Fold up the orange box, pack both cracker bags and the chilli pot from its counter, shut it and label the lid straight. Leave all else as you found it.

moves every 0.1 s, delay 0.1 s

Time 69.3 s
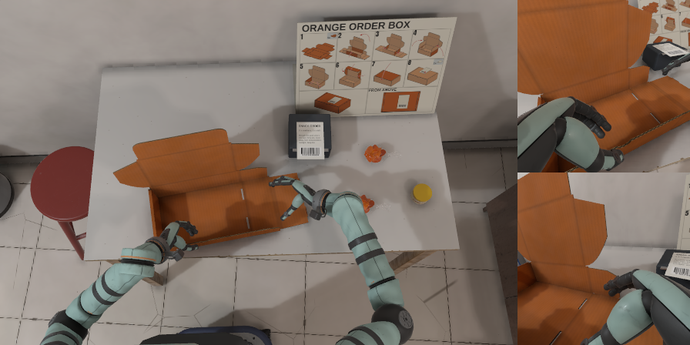C570 R503813343422559478472500596081t513490603i518589604m504589605e564783261 L448806316559580493517479404028t513480604i518440605m503440605e373806261

R498498499
hold
hold
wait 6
L499510498499499500500
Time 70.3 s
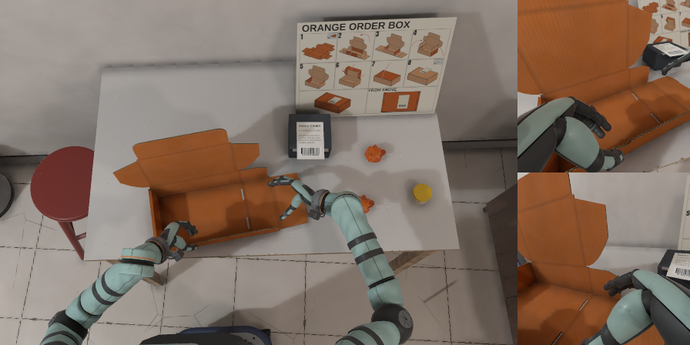C570 R502813343422559477472500596081t513490603i518589604m504589605e564783261 L448806316559580493517479404028t513480604i518440605m503440605e373806261

L500522498497499499500
L500527499496499499500
L500525499496499499500
L500515499
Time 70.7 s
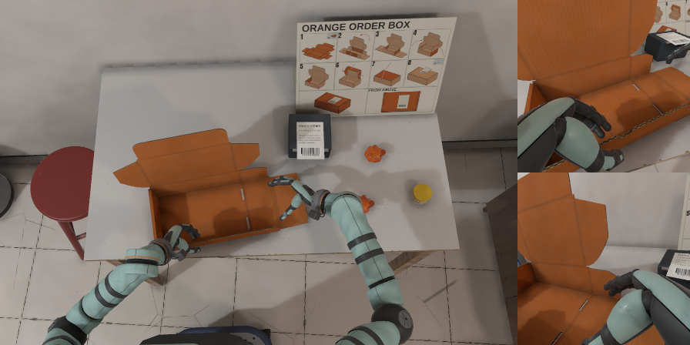C570 R502813343422559477472500596081t513490603i518589604m504589605e564783261 L448817315560579490518474405028t513480604i518440605m503440605e372808256

hold
hold
Lt500497500i500501500m500502500
Lt500495500i500504500m500505500
hold
